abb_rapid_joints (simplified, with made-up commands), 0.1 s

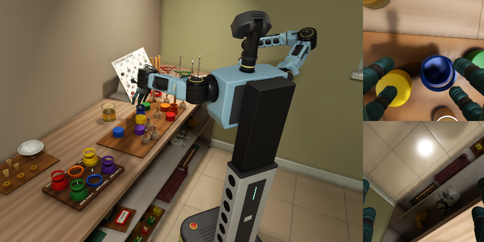R joints -23 126 28 122 119 -73 -46, 395 -264 284, 0 0 -100, 0 100 0, 112, tips 19 -66 131, 19 66 131, -19 66 131, -19 -66 131. L joints 85 33 -102 61 -105 71 -11, 636 304 117, 21 23 -95, 72 -70 -1, 62, tips 18 39 131, 19 -39 131, -19 -39 131, -19 39 131. Torso joints 742. Base. Camera -860 782 927, 76 -40 -51, -43 -90 6
T_ROB_R: MoveAbsJ [-22.7,126.3,27.6,122.0,118.9,-73.2,-46.4], v10, fine, tool0;
T_ROB_R: g_MoveTo 111.7;
T_ROB_R: Set_thumb [18.6,-65.8,131.2];
T_ROB_R: Set_index [18.6,65.7,131.2];
T_ROB_R: Set_middle [-18.6,65.7,131.2];
T_ROB_R: Set_ring [-18.6,-65.7,131.2];
T_ROB_L: MoveAbsJ [85.4,33.4,-102.4,61.1,-105.1,71.1,-11.3], v10, fine, tool0;
T_ROB_L: g_MoveTo 62.1;
T_ROB_L: Set_thumb [18.3,39.3,130.9];
T_ROB_L: Set_index [18.6,-39.0,130.9];
T_ROB_L: Set_middle [-18.6,-39.0,130.9];
T_ROB_L: Set_ring [-18.6,38.6,130.7];
Set_torso [741.9];
Set_base [0.0,0.0,0.0];

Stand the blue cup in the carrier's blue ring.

T_ROB_R: MoveAbsJ [-22.6,126.2,27.6,122.1,118.9,-73.3,-46.3], v10, fine, tool0;
T_ROB_L: MoveAbsJ [82.8,27.7,-102.3,53.4,-105.2,68.7,-12.6], v400, fine, tool0;
T_ROB_L: g_MoveTo 62.7;
T_ROB_L: Set_thumb [18.2,40.2,130.9];
T_ROB_L: Set_index [18.6,-39.8,130.8];
T_ROB_L: Set_middle [-18.6,-39.8,130.8];
T_ROB_L: Set_ring [-18.6,39.4,130.7];
Set_base [0.0,-0.1,0.0];
